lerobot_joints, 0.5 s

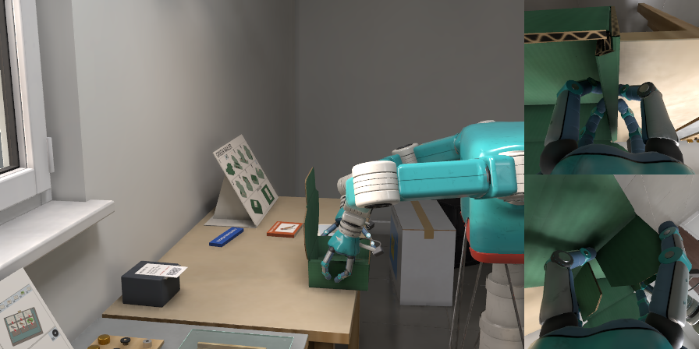R joints 57 51 -64 101 97 -49 -42, 450 -96 788, 0 67 -75, 1 75 67, 91, tips 0 -37 123, 80 0 120, 0 68 123, -89 0 114. L joints 86 44 -94 110 64 -69 46, 461 130 785, 30 1 -95, -67 71 -20, 15, tips 0 15 121, 21 0 120, 0 -13 120, -16 0 121. Torso joints 367. Base. Camera 280 1746 1410, 22 -95 -21, -98 -22 -1
{"right_j1.pos": 56.7, "right_j2.pos": 51.4, "right_j3.pos": -64.4, "right_j4.pos": 101.0, "right_j5.pos": 97.0, "right_j6.pos": -49.0, "right_j7.pos": -41.8, "right_grip.pos": 72, "right_thumb_x.pos": 0.0, "right_thumb_y.pos": -36.8, "right_thumb_z.pos": 123.2, "right_index_x.pos": 79.5, "right_index_y.pos": 0.0, "right_index_z.pos": 119.6, "right_middle_x.pos": 0.0, "right_middle_y.pos": 68.0, "right_middle_z.pos": 123.0, "right_ring_x.pos": -88.9, "right_ring_y.pos": 0.0, "right_ring_z.pos": 114.0, "left_j1.pos": 86.1, "left_j2.pos": 43.6, "left_j3.pos": -93.7, "left_j4.pos": 110.3, "left_j5.pos": 64.5, "left_j6.pos": -68.8, "left_j7.pos": 46.4, "left_grip.pos": 12, "left_thumb_x.pos": 0.0, "left_thumb_y.pos": 15.4, "left_thumb_z.pos": 120.9, "left_index_x.pos": 20.9, "left_index_y.pos": 0.0, "left_index_z.pos": 119.8, "left_middle_x.pos": 0.0, "left_middle_y.pos": -13.2, "left_middle_z.pos": 120.3, "left_ring_x.pos": -16.5, "left_ring_y.pos": 0.0, "left_ring_z.pos": 121.1, "t1.pos": 367.1, "forward.pos": 0.0, "left.pos": 0.0, "turn_left.pos": 0.0}

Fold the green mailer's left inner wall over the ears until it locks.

{"right_j1.pos": 56.7, "right_j2.pos": 51.0, "right_j3.pos": -64.5, "right_j4.pos": 100.6, "right_j5.pos": 97.2, "right_j6.pos": -48.9, "right_j7.pos": -42.2, "right_grip.pos": 74, "right_thumb_x.pos": 0.0, "right_thumb_y.pos": -38.6, "right_thumb_z.pos": 123.3, "right_index_x.pos": 71.9, "right_index_y.pos": 0.0, "right_index_z.pos": 123.2, "right_middle_x.pos": 0.0, "right_middle_y.pos": 68.4, "right_middle_z.pos": 123.3, "right_ring_x.pos": -80.9, "right_ring_y.pos": 1.0, "right_ring_z.pos": 118.4, "left_j1.pos": 85.9, "left_j2.pos": 43.2, "left_j3.pos": -93.8, "left_j4.pos": 110.0, "left_j5.pos": 64.2, "left_j6.pos": -68.5, "left_j7.pos": 46.5, "left_grip.pos": 25, "left_thumb_x.pos": 0.0, "left_thumb_y.pos": 30.1, "left_thumb_z.pos": 121.2, "left_index_x.pos": 23.3, "left_index_y.pos": 0.0, "left_index_z.pos": 123.3, "left_middle_x.pos": 0.0, "left_middle_y.pos": -22.6, "left_middle_z.pos": 120.2, "left_ring_x.pos": -26.3, "left_ring_y.pos": 0.0, "left_ring_z.pos": 120.8, "t1.pos": 367.0, "forward.pos": 0.0, "left.pos": 0.0, "turn_left.pos": 0.0}
